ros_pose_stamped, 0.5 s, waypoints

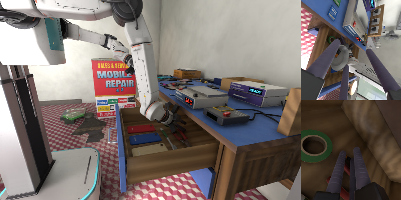R 730 -226 19, 79 23 -57, 55 16 82, 26. L 590 -60 264, 61 -60 -52, 37 -37 85, 78. Camera 386 -814 374, 25 92 -30, 97 -26 2
right_pose: {position: {x: 0.7300, y: -0.2263, z: 0.0195}, orientation: {x: 0.533, y: 0.708, z: 0.371, w: 0.278}}
right_gripper: {position: 0.0256}
left_pose: {position: {x: 0.5900, y: -0.0603, z: 0.2640}, orientation: {x: 0.805, y: 0.334, z: 0.189, w: 0.452}}
left_gripper: {position: 0.0780}

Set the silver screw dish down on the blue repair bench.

right_pose: {position: {x: 0.6552, y: -0.2308, z: 0.1010}, orientation: {x: 0.530, y: 0.712, z: 0.370, w: 0.274}}
right_gripper: {position: 0.0248}
left_pose: {position: {x: 0.5897, y: -0.0605, z: 0.2644}, orientation: {x: 0.805, y: 0.334, z: 0.190, w: 0.452}}
left_gripper: {position: 0.0760}
